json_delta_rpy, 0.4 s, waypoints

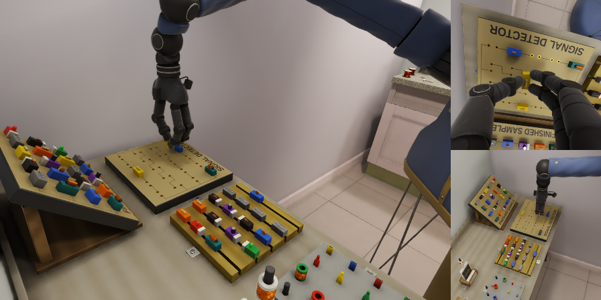R 858 -95 878, -2 2 -100, -82 57 3, 9, tips 0 -15 175, 15 16 177, -15 15 178. Base. Camera 667 664 1261, 4 -88 -47, -99 -8 7

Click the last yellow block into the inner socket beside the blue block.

{"arm": {"position": {"x": 31.1, "y": -20.4, "z": -24.7}, "rotation": {"roll": -0.6, "pitch": -0.6, "yaw": -8.8}, "grip": 0.00, "thumb": {"thumb_x": 0.0, "thumb_y": 36.4, "thumb_z": -22.9}, "index": {"index_x": 0.0, "index_y": -30.9, "index_z": -14.9}, "middle": {"middle_x": 0.0, "middle_y": -31.2, "middle_z": -16.2}}}
